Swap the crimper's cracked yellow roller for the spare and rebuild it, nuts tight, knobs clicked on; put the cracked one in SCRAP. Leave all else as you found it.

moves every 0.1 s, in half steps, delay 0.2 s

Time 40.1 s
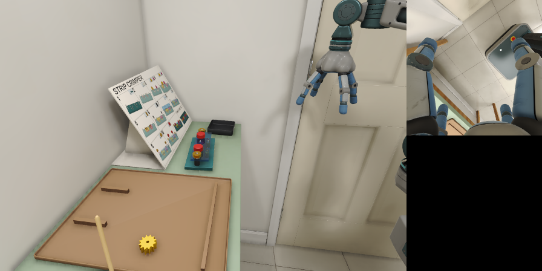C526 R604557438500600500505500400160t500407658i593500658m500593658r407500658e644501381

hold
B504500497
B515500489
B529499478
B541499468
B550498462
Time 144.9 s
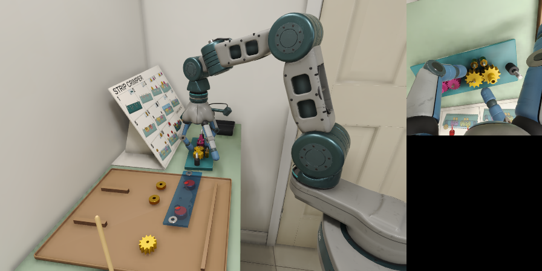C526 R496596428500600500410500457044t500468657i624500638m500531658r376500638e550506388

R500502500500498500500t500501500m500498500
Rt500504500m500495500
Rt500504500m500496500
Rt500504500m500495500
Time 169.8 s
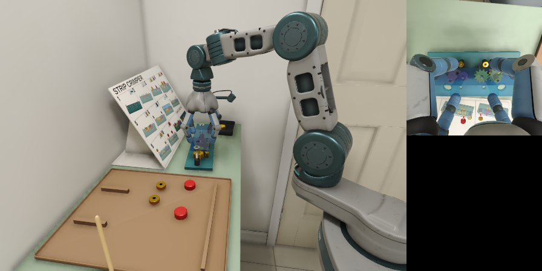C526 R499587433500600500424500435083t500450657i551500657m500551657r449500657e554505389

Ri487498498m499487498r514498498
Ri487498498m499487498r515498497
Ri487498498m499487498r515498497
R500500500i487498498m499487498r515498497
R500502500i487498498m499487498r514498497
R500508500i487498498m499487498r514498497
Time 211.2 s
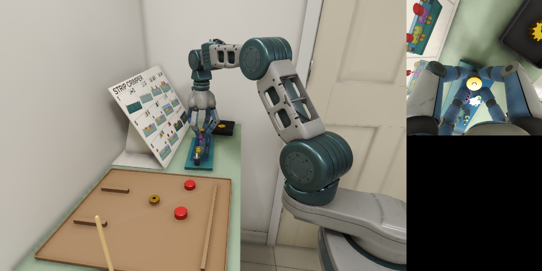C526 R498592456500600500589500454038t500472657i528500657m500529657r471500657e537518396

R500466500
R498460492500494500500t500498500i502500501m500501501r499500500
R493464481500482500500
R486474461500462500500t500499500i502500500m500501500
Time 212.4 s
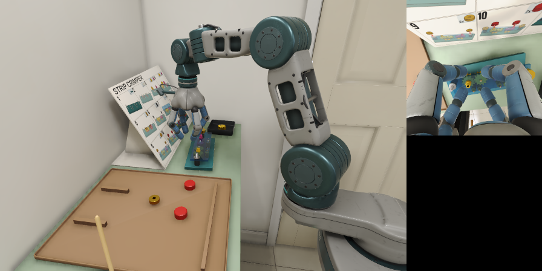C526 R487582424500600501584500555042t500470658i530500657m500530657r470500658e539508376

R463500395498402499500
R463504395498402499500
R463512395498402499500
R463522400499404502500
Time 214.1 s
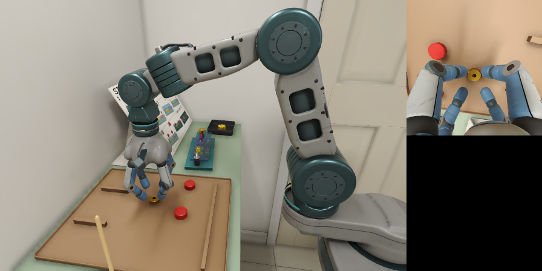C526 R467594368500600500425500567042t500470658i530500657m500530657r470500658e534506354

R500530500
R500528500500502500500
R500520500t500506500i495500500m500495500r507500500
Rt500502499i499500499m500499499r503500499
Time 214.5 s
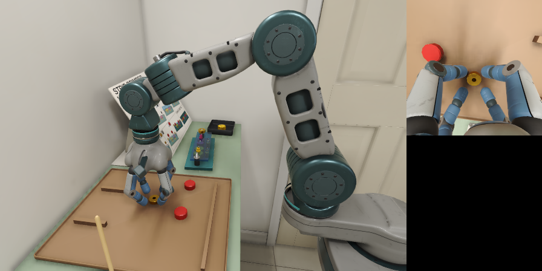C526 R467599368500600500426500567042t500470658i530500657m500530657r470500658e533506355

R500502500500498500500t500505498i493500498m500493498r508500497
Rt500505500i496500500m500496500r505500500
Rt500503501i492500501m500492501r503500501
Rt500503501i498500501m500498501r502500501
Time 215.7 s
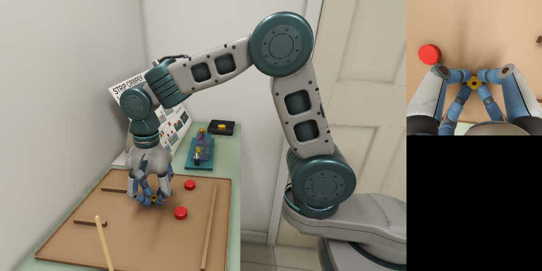C526 R467601368500600500425500567022t500479657i521500656m500521656r479500657e532507355

R503454507500488500500t500505498
R509444515500472500500
R518440528500450500500
R525440539500426500500t500506497i490500496m500490496r511500495
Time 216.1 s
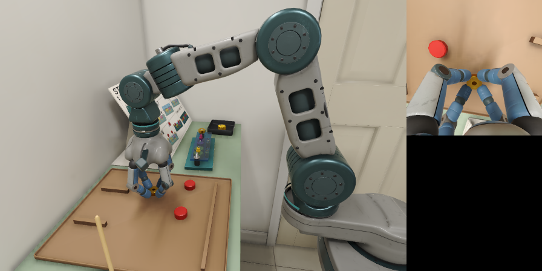C526 R468591370500600500419500559022t500479657i521500656m500521656r479500657e536505355

R529444548498408499500t500507496i488500495m501488495r512500494
R533452553499400497500i488500494r513500493
R536466553501396498500m501487494r513500494
R536480553500396500500m501488494
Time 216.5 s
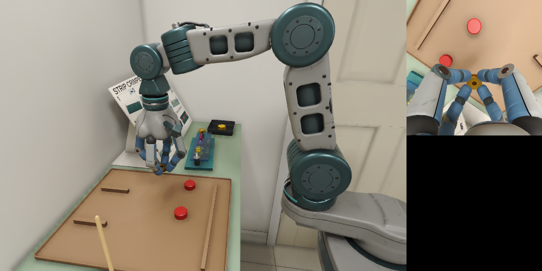C526 R474579379500600500400500500022t500480656i520500656m500521656r480500656e543503361

R536492555500396500500m501488494
R536496555500396500500
R536498553501396498500
R536500553501396498500
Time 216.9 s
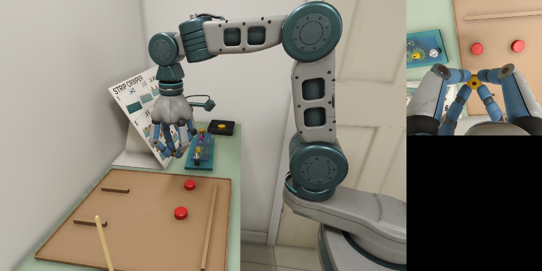C526 R482577391500600500428500431022t500480656i520500656m500520656r480500656e550502368

R535500554498396499500
R536500555498396499500
R534502551500402500500
R528504543502414501500
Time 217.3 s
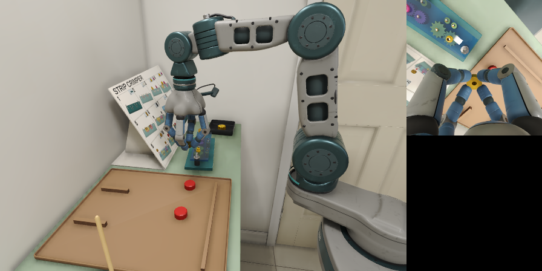C526 R490577402501600500496500400022t500480656i520500656m500520656r480500656e556502375

R521506531500436500500
R514510520500460500500m501488494
R507510511500480500500m501488494
Rm501488494
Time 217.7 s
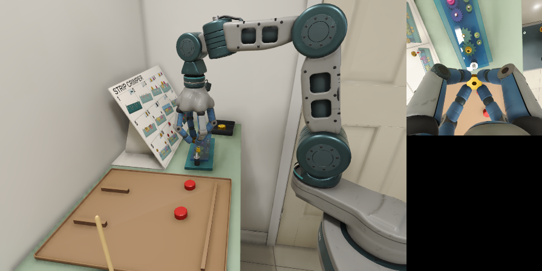C526 R494578409500600500543500410022t500480656i520500656m500520656r480500656e559503380

Rt500505498i490501496m501490495r511501495
Rt500503499i493501497m501492496r509501496
Ri493501497m501492496r509501496
R500500500500498500500i492501497m502492497r509501496
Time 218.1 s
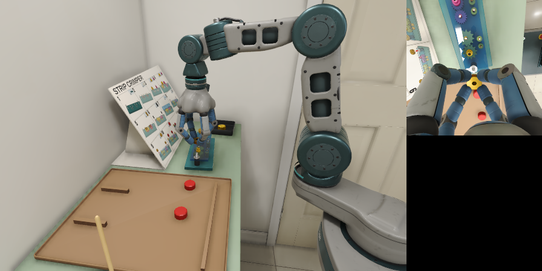C526 R495579410500600500546500411022t500480656i520500656m500520656r480500656e559503380

R500500500500486500500i492501497m502492497r509501496
R498500499499472502500i492501496m502492496r509501496
R498506499499456502500i492501496m502492496r509501496
R500512500500448500500t500505498i490501495m502490495r510501495
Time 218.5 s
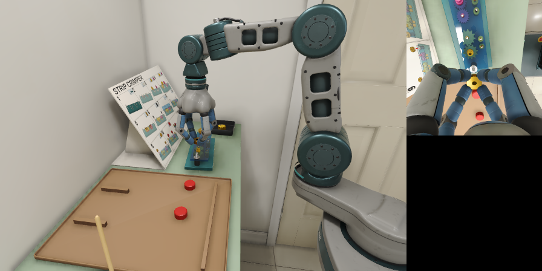C526 R495579410500600500552500415022t500479656i521500657m500521656r480500656e559503380

R501524498500458500500t500506497i489501495m502489495r512501494
R500532500500474500500t500507497i488501494m502488494r513501493
R500538500500488500500i488501494m502488494r513501493
R500536500t500505498i490501495m502490495r511501495
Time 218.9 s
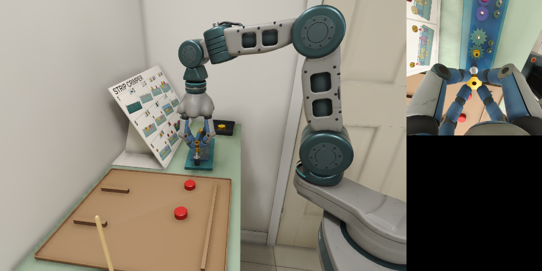C526 R495584410500600500577500436022t500480656i521500656m500520656r480500656e559503382

R501528498t500504499i491501496m502491496r509501496
R500516500t500505498i490501495m502490495r511501495
Rt500504499i492501497m502492497r508501497
Ri492501496m502492496r508501496
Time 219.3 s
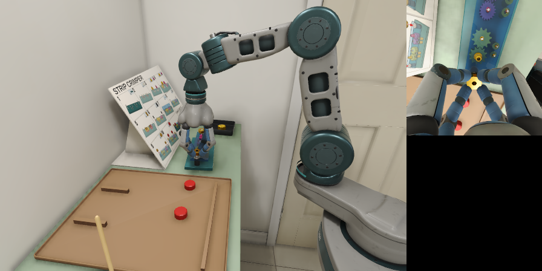C526 R494589410500600500578500437022t500479657i520500656m500520656r480500656e558503383

Rt500504498i491501496m502491496r510501496
Ri492501496m502492496r509501496
Rt500505498i490501496m502490496r511501495
R500500500t500509496i485501492m503485492r517501491
R500502500502504501500t500511495i482501491m503482491r519501490
R500502500500532500500t500508496i485501492m503485492r516501491
R500502500500574500500t500506498i488501495m503488495r513501494
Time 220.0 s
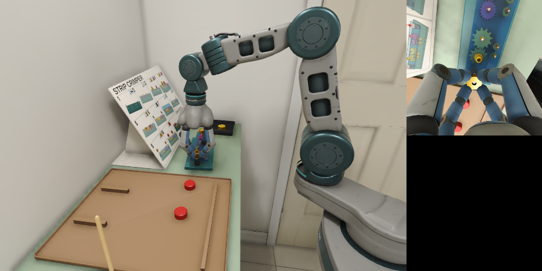C526 R494590410500600500577500436021t500480656i520500656m500520656r480500656e558503383

R500502500500602500500t500506497i487501494m503487494r514501493
R500502500500612500500t501508497i485501493m503485493r516501492
R500502500500612500500t501510495i483501491m503483491r518501490
R500502500500612500500i482501491m503482491r519501490
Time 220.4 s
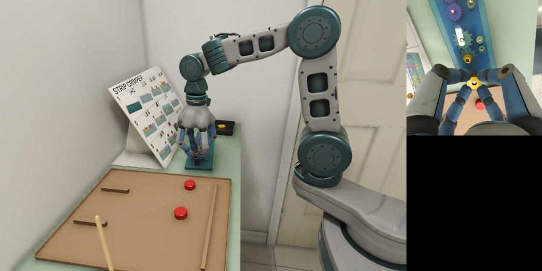C526 R494590410500600500532500405021t500480656i520500656m500520656r480500656e557503381

R500502500500614500500i482501491m503482491r519501490
R500502500498614499500i482501491m503482491r519501490
R500502500498614499500i482501491m503482491r519501490
R500502500501612498500i482501491m503482491r519501490
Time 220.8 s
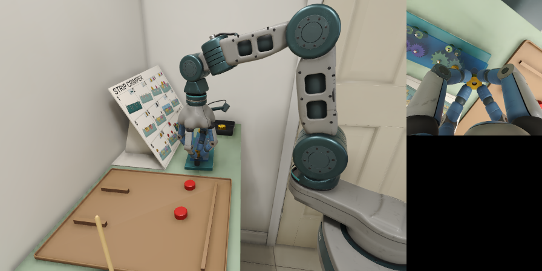C526 R494590410499600500443500418021t500480656i520500656m500520656r480500656e555503377

R500502500501612498500i482501491m503482491r519501490
R500502500500614500500i482501491m503482491r519501490
R500502500500614500500i482501491m503483491r519501490
R500502500500612500500i482501491m503482491r519501490
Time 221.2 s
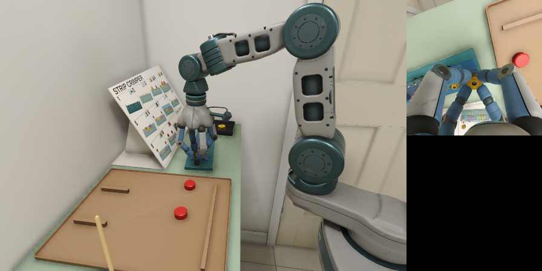C526 R494590410500600500401500487021t500480656i520500656m500520656r480500656e553503374

R500502500500612500500i482501491m503482491r519501490
R500502500500614500500i482501491m503482491r519501490
R500502500500614500500i482501491m503482491r519501490
R500502500500612500500i482501491m503482491r519501490
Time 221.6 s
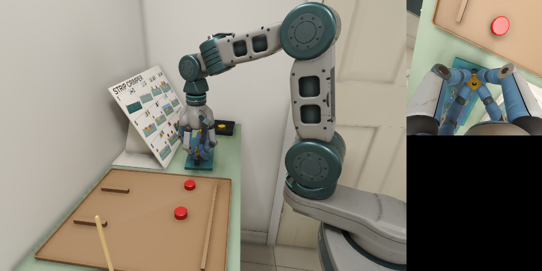C526 R494590410500600500417500556021t500480656i520500656m500520656r480500656e551502371

R500502500500612500500i482501491m503482491r519501490
R500502500500614500500t501509496i482501491m503482491r519501490
R500502500500614500500i482501490m503482490r519501490
R500502500500612500500i482501490m503482490r519501490
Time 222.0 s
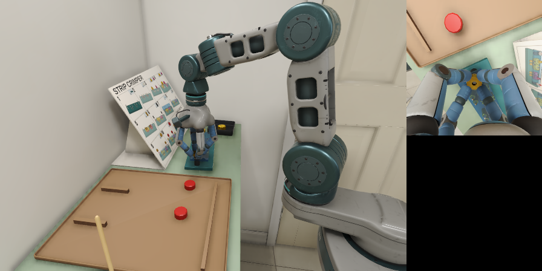C526 R494590410500600500496500600021t500480656i520500656m500520656r480500656e548503367

R500502500500612500500i482501490m503482490r519501490
R500502500500614500500i482501491m503483491r519501490
R500502500500614500500t501509496i482501491m503483491r519501490
R500502500500612500500t501509496i482501491m504483491r519501490
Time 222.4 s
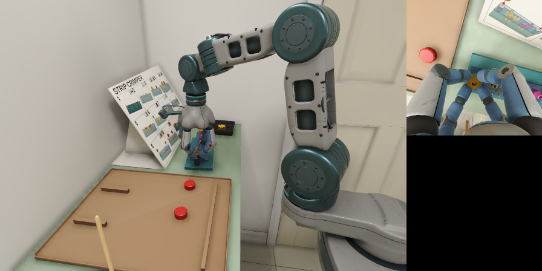C526 R494590410500600500564500577021t500480656i520500656m500520656r480500656e547503365

R500502500500586500500t500505498i491501496m502491496r510500496
R500502500500542500500t500501500i500500499m500501500r501500500
R500502500500486500500t500498500i502500500m500502500r498500500
R500502500500432500500t500497500i503500500m500503500r497500500
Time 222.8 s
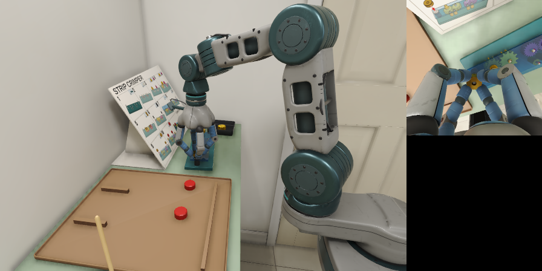C526 R494590410500600500598500519021t500480656i520500656m500520656r480500656e545504363

R500502500500398500500
R500500500500386500500e514496516
R500498500500386500500
R501498503500386500500t500499500r499500500
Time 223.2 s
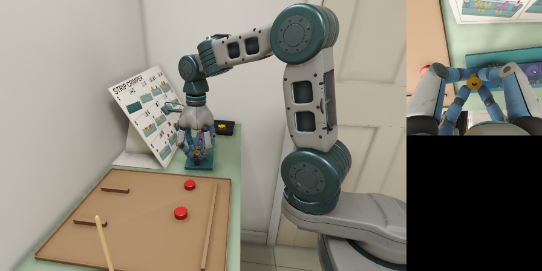C526 R494591409500600500569500572028t500477657i524500656m500523656r477500657e547503365

R500500500500386500500t500498501i502500501m500502501r498500501
R500500500500386500500t500498501r497500501
R500498500499386502500t500498501i502500501m500503501
R500498500498386499500
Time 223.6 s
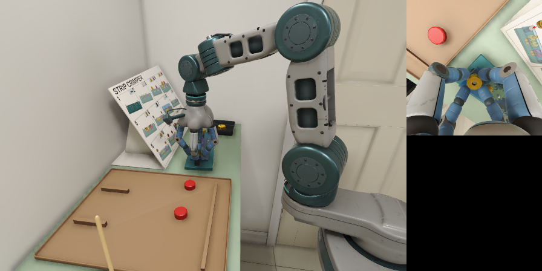C526 R495591410500600501493499600030t500475657i525500657m500524657r475500657e549503368

R500500500500386500500t500499500i502500500
R500500500500386500500
R500500500500388500500i501500500
R500500500500388500500
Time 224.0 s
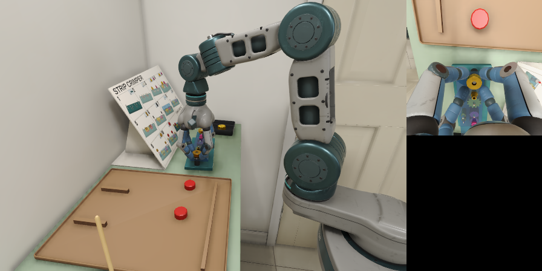C526 R494590410500600500421500561034t500474658i526500657m500526657r474500657e551502371

R500500500500386500500
R500500500500386500500
R500500500500386500500
R500500500500386500500
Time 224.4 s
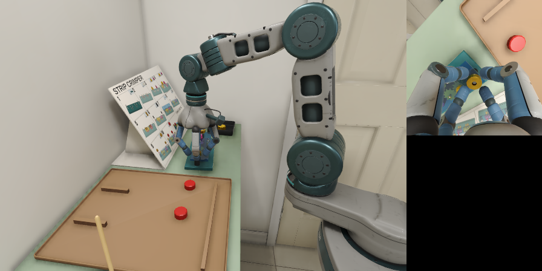C526 R494590410500600500400500492034t500474657i527500657m500526657r474500657e553502373

R500500500500388500500
R500500500500388500500
R500500500500386500500
R500500500500386500500
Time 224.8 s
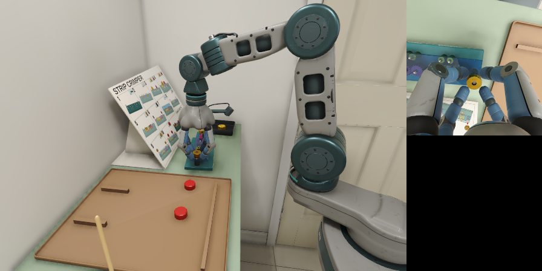C526 R494590410500600500439500421034t500474657i527500657m500526657r474500657e555503377

R500500500500386500500
R500500500500386500500
R500498500500386500500
R500498500500388500500
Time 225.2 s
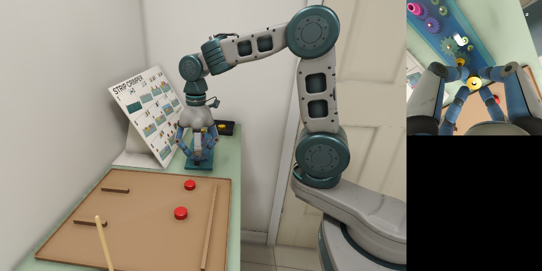C526 R494590410500600500518500402034t500474657i527500657m500526657r474500657e556503380

R500500500499412502500
R502500501499456502500
hold
R500500500
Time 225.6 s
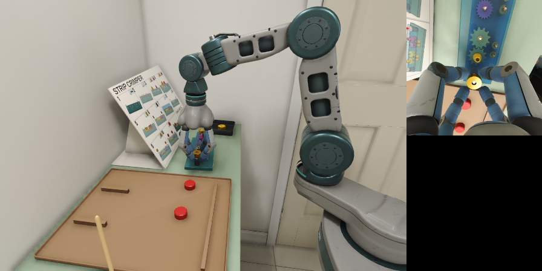C526 R494590410500600500577500436034t500474657i527500657m500526657r474500657e558504383

hold
Rt500505500i496500500m500496500r505500500
R498500499500502500500
R498500499500504500500t500505500i496500500m500496500r505500500
R500500500500506500500t500503500i496500500m500496500r504500500
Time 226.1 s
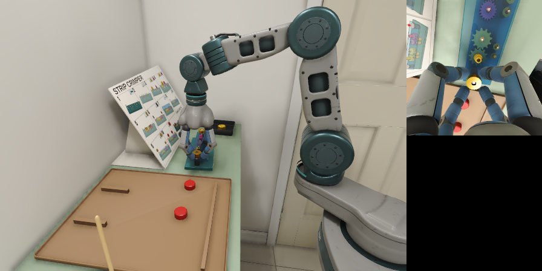C526 R495590410500600500578500437032t500474657i526500657m500526657r475500657e558503383

R500500500500514500500t500503499i497500499m500496499r504500499
R500500500500546500500t500507497i491500496m500491496r510500495
R500500500500580500500t500510495i487500493m500486493r515500492
R500500500501602498500i486500493m500486493r515500492
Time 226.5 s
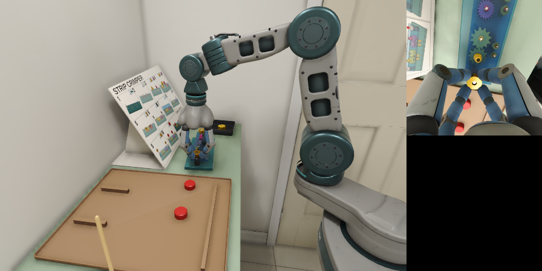C526 R494590410500600500574500433024t500479658i522500657m500522657r479500658e558503383

R500500500501612498500t500510494i485500492m500485492r516500491
R500500500500614500500t500511494i483500491m500483491r518500490
R500500500500614500500t500512494i482500491m500482491r519500490
R500500500500614500500
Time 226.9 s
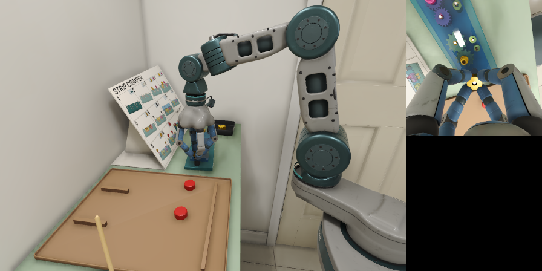C526 R494591410500600500515500401021t500480657i520500656m500520656r481500657e556503380

R500500500500614500500
R500500500500614500500
R500500500500614500500
R498500499498612499500
